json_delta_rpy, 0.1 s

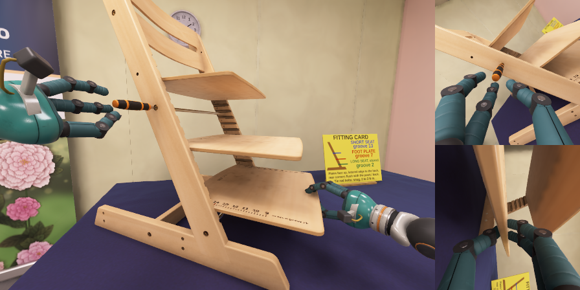R 685 -326 150, 90 45 2, -1 -2 100, 3, tips 0 -15 144, 12 5 146, -12 5 145. L 542 164 375, 90 -44 3, -28 -63 -73, 23, tips 0 6 147, 12 -46 151, -12 -23 158. Base. Head -4 8. Camera 200 -7 360, 99 -7 -13, -7 -100 0

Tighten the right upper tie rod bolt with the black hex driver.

{"right": {"grip": 0.00}, "left": {"position": {"x": -0.3, "y": -0.9, "z": 3.3}, "rotation": {"roll": -6.7, "pitch": 3.5, "yaw": -0.2}, "grip": 0.22, "thumb": {"thumb_x": 0.0, "thumb_y": -1.0, "thumb_z": -0.8}, "index": {"index_x": 0.0, "index_y": -0.9, "index_z": -0.9}, "middle": {"middle_x": 0.0, "middle_y": -3.4, "middle_z": 0.3}}}
